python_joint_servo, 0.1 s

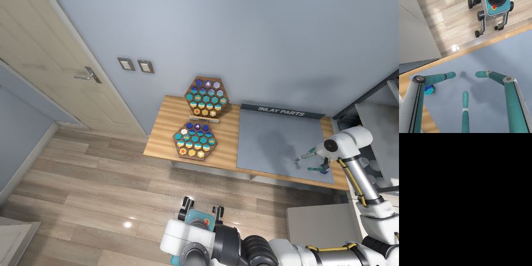R joints 120 76 -100 108 101 -102 -12, 511 -468 86, -1 2 -100, 72 70 0, 58, tips 0 -35 200, 31 18 200, -31 18 200. Torso joints 272. Base. Camera 130 7 879, 46 13 -88, 26 -97 -1
arm.servo_j([2.097, 1.330, -1.737, 1.882, 1.756, -1.776, -0.208])
arm.gripper.move(0.058)
arm.move_thumb(0.000, -0.035, 0.200)
arm.move_index(0.031, 0.018, 0.200)
arm.move_middle(-0.031, 0.018, 0.200)
torso.move(0.272)
base.move(0.000, 0.000, 0.000)

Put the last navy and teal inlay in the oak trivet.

arm.servo_j([2.101, 1.348, -1.780, 1.697, 1.693, -1.770, -0.142])
